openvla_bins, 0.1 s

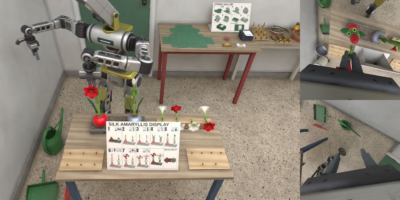R -859 -331 1758, -3 73 68, -63 -54 55, 64. L -321 -72 1307, -6 73 68, 100 2 6, 11. Base. Camera 1254, 3 -73 -68

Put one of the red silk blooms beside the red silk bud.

128 128 128 128 128 128 148 127 128 132 128 128 128 0 128 128 128
